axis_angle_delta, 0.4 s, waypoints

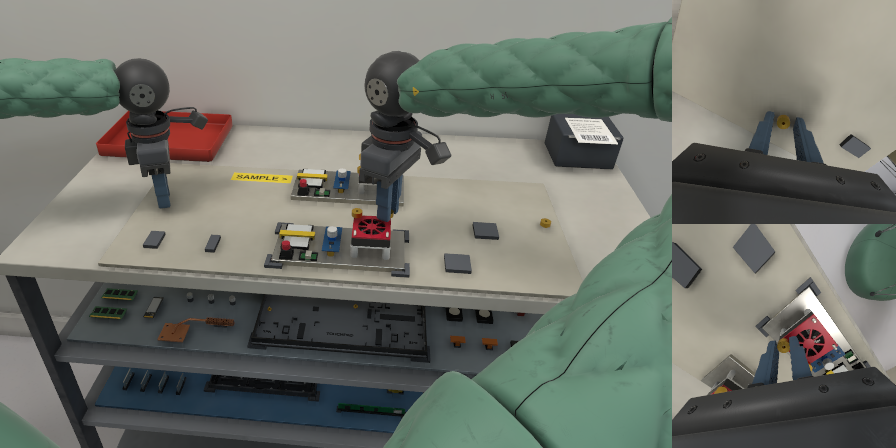R 729 -187 77, 0 0 -100, -94 33 0, 17. L 750 229 24, 0 0 -100, -87 -49 0, 28. Camera -11 -280 569, 79 19 -58, 24 -97 1

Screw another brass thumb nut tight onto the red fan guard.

right position: 0.1 0.0 -0.1; rotation: 0.00 0.00 -1.00 50.1; gripper: 0.8
left position: 0.0 0.0 0.0
